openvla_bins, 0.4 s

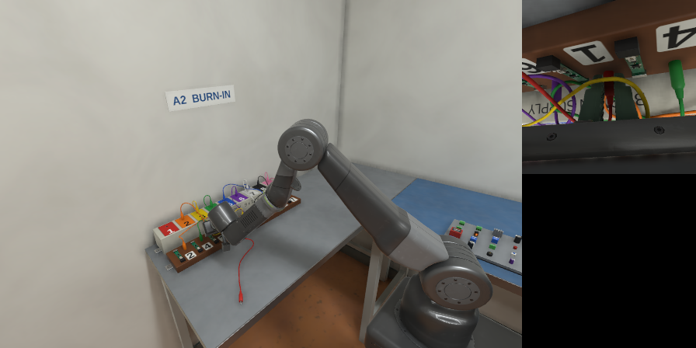R -177 223 942, -25 41 88, -90 24 -37, 10. Base. Camera 1406, -7 -92 -39

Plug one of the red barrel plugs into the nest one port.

128 128 128 128 128 128 47 128 128 128
